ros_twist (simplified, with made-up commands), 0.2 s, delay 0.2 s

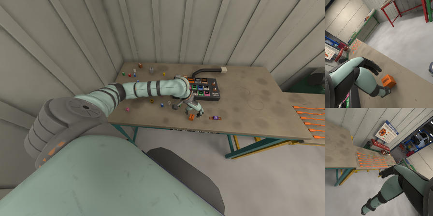R 357 -473 377, 0 0 -100, 91 -42 0, 81, tips 13 -10 103, 18 89 104, 3 90 105. L 408 88 52, -1 0 -100, -34 94 0, 45, tips 13 -11 104, 18 -68 105, 3 -68 105. Base. Camera 72 41 576, 44 33 -83, 57 -82 -2

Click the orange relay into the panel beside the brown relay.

right_twist: {linear: {x: 0.000, y: 0.000, z: 0.000}, angular: {x: 0.00, y: 0.00, z: 0.00}}
right_gripper: {position: 0.081}
right_thumb: {thumb_x: 0.000, thumb_y: 0.000, thumb_z: 0.000}
right_index: {index_x: 0.000, index_y: 0.000, index_z: 0.000}
right_middle: {middle_x: 0.000, middle_y: 0.000, middle_z: 0.000}
left_twist: {linear: {x: 0.002, y: -0.001, z: -0.019}, angular: {x: 0.00, y: 0.00, z: 0.01}}
left_gripper: {position: 0.043}
left_thumb: {thumb_x: 0.000, thumb_y: -0.007, thumb_z: 0.000}
left_index: {index_x: 0.000, index_y: 0.011, index_z: 0.000}
left_middle: {middle_x: -0.003, middle_y: 0.008, middle_z: 0.000}
cmd_vel: {linear: {x: 0.000, y: 0.000}, angular: {z: 0.00}}
